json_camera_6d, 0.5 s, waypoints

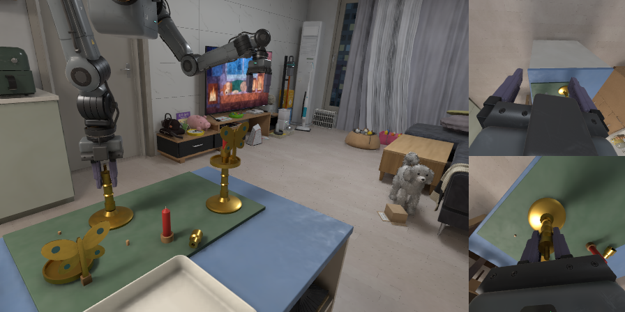R -343 70 719, -4 94 34, 95 -7 32, 26. L 102 -290 1166, -6 98 18, 65 17 -74, 94. Base. Camera 456, 5 -94 -34
{"right": {"position": [-0.343, 0.070, 0.719], "rotation": [-0.324, -0.338, 0.884, 0.945, -0.072, 0.319], "gripper": 0.026}, "left": {"position": [0.102, -0.290, 1.166], "rotation": [0.759, -0.068, 0.647, 0.648, 0.173, -0.742], "gripper": 0.094}, "base": [0.000, 0.000, 0.000]}

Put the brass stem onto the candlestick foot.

{"right": {"position": [-0.343, 0.072, 0.719], "rotation": [-0.660, -0.284, 0.695, 0.750, -0.196, 0.632], "gripper": 0.038}, "left": {"position": [0.101, -0.290, 1.166], "rotation": [0.759, -0.068, 0.647, 0.648, 0.173, -0.742], "gripper": 0.094}, "base": [0.000, 0.000, 0.000]}
